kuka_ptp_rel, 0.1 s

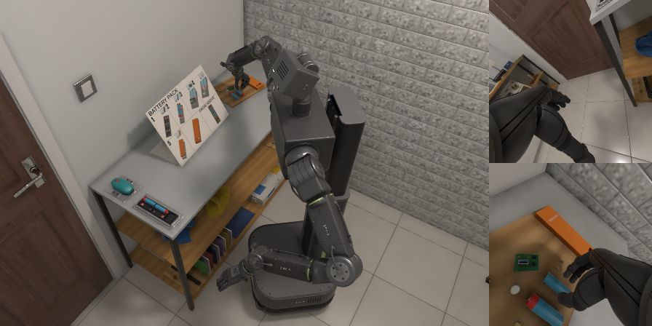R joints 24 96 -75 62 96 -57 114, 185 -749 810, 18 14 -97, -77 -59 -22, 23, tips 12 22 105, 20 57 105, 5 58 105, -8 34 56, -18 34 49. L joints -37 58 -5 123 13 -43 48, 331 330 732, 0 0 -100, -100 0 0, 81, tips 13 10 103, 18 -89 104, 3 -89 105, -11 -90 102, -24 -88 86. Torso joints 711. Base. Camera 349 996 2116, -7 -67 -74, -99 12 -1

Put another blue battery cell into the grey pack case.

R: PTP_REL {A1 -0.25, A2 -1.40, A3 -0.27, A4 -1.51, A5 0.19, A6 0.47, A7 -0.08}
R: GRIP(23.1)
